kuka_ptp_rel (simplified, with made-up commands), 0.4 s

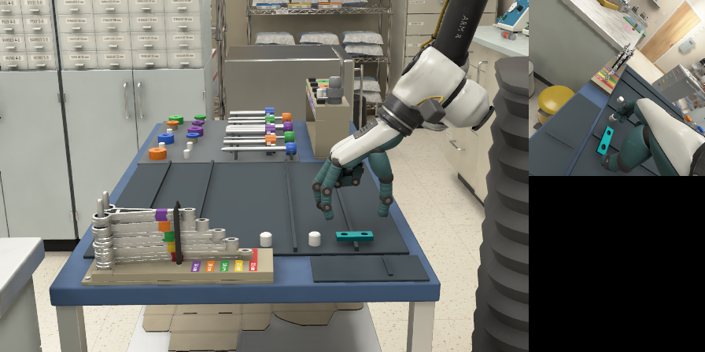R joints -30 15 136 -24 -100 78, 211 -365 65, -1 0 -100, 25 -97 0, 66, tips 15 6 125, 24 87 126, 7 88 125, -10 40 66, -21 40 59. Torso joints 425. Base. Camera 1167 -247 426, -92 -25 -31, -26 97 -1

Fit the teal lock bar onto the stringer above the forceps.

PTP_REL {A1 0.17, A2 -0.12, A3 -0.08, A4 -0.09, A5 -0.05, A6 -0.17}
GRIP(66.3)
SET_base({forward -0.2, left -0.1, turn_left -0.10})
